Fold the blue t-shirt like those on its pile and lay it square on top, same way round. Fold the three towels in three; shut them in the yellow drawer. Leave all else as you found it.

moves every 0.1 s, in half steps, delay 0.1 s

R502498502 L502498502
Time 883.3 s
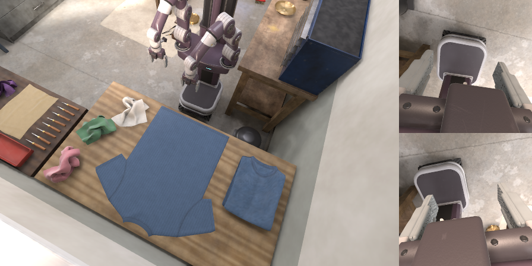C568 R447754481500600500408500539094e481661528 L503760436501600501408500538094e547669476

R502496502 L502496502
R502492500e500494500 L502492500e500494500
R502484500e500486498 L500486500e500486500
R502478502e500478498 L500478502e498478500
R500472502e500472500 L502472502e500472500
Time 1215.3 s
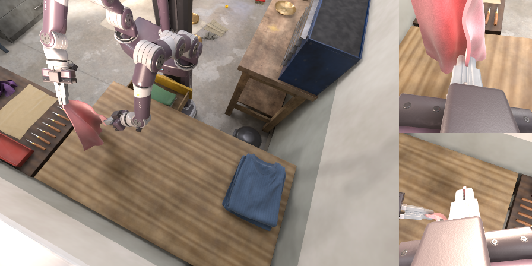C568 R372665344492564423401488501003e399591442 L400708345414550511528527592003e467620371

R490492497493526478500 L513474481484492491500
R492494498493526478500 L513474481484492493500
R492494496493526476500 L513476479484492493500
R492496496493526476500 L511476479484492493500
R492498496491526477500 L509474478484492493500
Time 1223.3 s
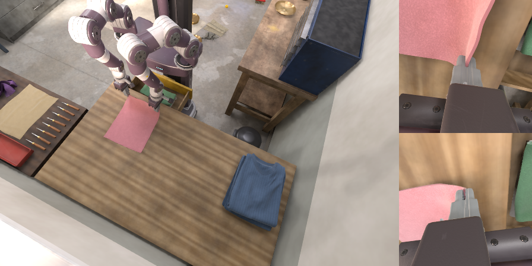C568 R400753411497599484543515589003e399629406 L451755387488599489542515589003e449630385

R477476449490496505500 L486474457492494508500
R475482444488496505500 L485482451490494507500
R475492440488494505500 L483490449490494507500
R475502438488494505500 L483500449489494509500
R475508440486494505500 L485508449487494509500
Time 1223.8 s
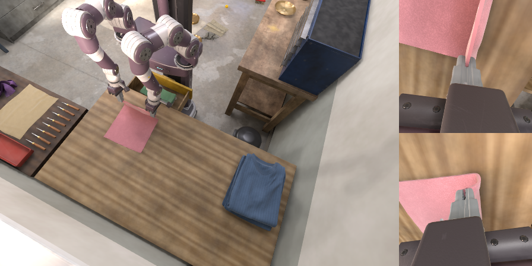C568 R393750396494596474538527589003e396626407 L446752374482596480536526590003e454627382

R477512443484494507500 L485512451485494509500
R479518447484496507500 L487516455485494509500
R481526453484498507500 L488526459485496509500
R484532461484498507500 L488532463485496509500e494550474
R489534475488498505500 L493532476489498509500
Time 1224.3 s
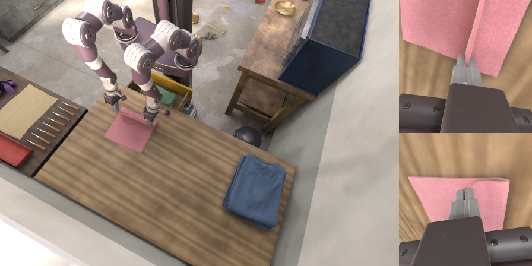C568 R388757381490591460532541585003e394635403 L442758361475591467529539587003e453637376

R494530492492498504500 L498530492492498506500
R500522502494500502500 L500522500
R502514506 L502514504
R500506504 L504508504
R500502504
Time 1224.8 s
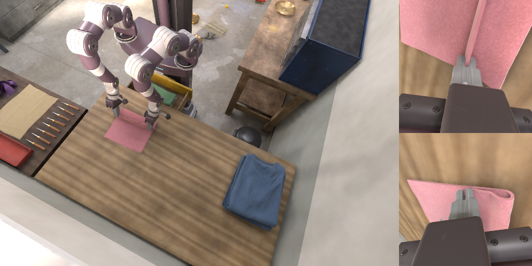C568 R387762379489589456531545584003e393642401 L442764360473589464528543586003e452644374

hold
L502498502
R500498504500500500521 L502498502500500502521
R500496502502500500500 L502494502500500500500
R500492500 L500490500502500498500
R500486500504500500500 L500486500504500496500
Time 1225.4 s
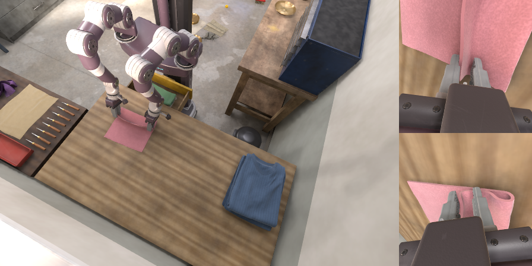C568 R387762379489590457531544584024e393641401 L442764360473589464528543586024e453643374

R500482498506500498500 L498482498504500496500
R498478494506500498500 L496478494504500496500
R497474490508500498500 L497472490506500496500
R495470486510502497500 L497470488508500492500
R495468486512502497500 L493468484509502490500
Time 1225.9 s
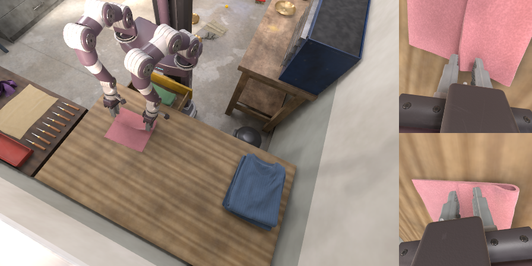C568 R386756377490592463532538587024e393634403 L441758358476592469529537588024e454634375

R495466482512502497500 L489466477511502491500
R495468480512502497500 L489466475511502491500
R497478488508500496500 L495478486
L498492496
hold
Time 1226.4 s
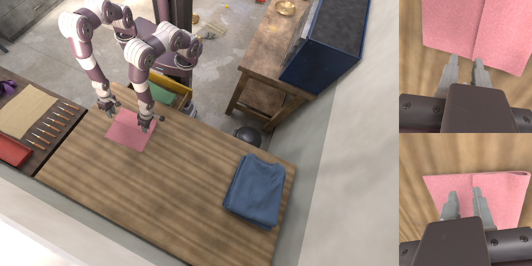C568 R385749373493596472534529589024e393627406 L439751353483596476533528590024e456627376

hold
R499496490504502500517 L495494490504500496516
R494492474510502499500 L490490473508500492500
R488492459516502495500 L482490457513502491500
R485492449520502493500 L477490447515502489500
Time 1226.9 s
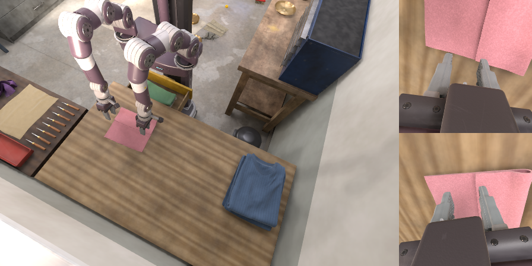C568 R384748369494597477536524590041e393628404 L437750349486597481534523591040e456627375

R483494443520502495500 L477494443517502487500
R483500443520502495500 L477498445517502487500
R483506443520500495500 L477504445517502487500
R485512447518500495500 L477510447515500489500
R488514457514500495500 L483512455512500493500
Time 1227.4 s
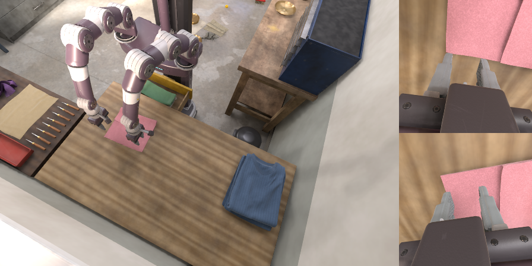C568 R379748353499600497538503593041e392641398 L430750332498600497538503593040e454639368

R492510469508500496500 L490510469508500494500
R495504486 L495504488
R500500498500500500500 L498498500500500500500
hold
L502498502
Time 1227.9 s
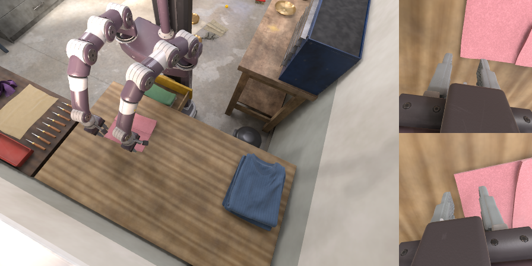C568 R377751347501600504538496593041e391648396 L428752327502600503538496592040e454645366

hold
hold
R500498502 L500500500
hold
hold
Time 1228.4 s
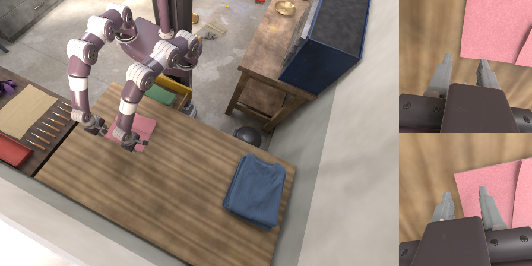C568 R377751347501600503538496593041e391648396 L428752326502600503538497592040e454646366

hold
R500514502 L504514506500498500500
R500530502502502500500 L508532508500496500500
R500542500 L509546511502492500500
R500548500500500498500 L507550510502490500500
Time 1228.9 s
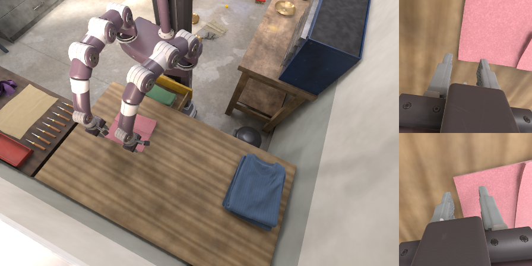C568 R377757347501600505539495592041e391655395 L429759328502600504535496594040e454650365

R502546502500500498500 L506544508502494500500
R500536502 L502536506
R500524502 L500524502
R502514504 L500512502
L502504502
